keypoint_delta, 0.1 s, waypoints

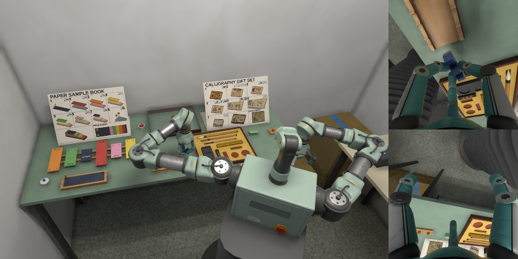R 524 1049 916, 0 100 0, -100 0 5, 142, tips 0 -82 147, 71 41 147, -71 41 147. L -36 1076 1009, -1 100 0, -38 0 92, 17, tips 0 19 146, 12 -9 144, -12 -9 145. Base. Camera 1159, 1 67 74, 100 -1 0

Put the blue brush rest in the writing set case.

R500500500500501496501500501 L613499532508501487496500513t500494498i498503498m503504498 B500500500
